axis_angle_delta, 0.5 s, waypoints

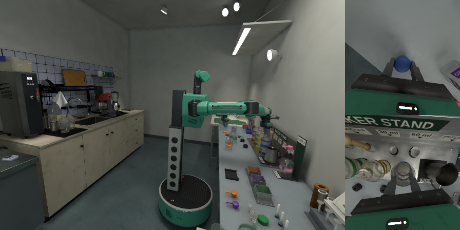R 698 28 192, 21 5 -98, 25 -97 1, 35. L 397 758 52, 16 12 -98, 56 -83 -1, 43. Base. Camera 225 -1463 605, -26 94 -20, 96 27 4

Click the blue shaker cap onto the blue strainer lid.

right position: 0.0 -0.1 -1.3; gripper: 2.2
left position: 0.1 0.0 6.0; rotation: -0.05 0.04 -1.00 1.9; gripper: 3.2
base: 0.0 0.0 0.0
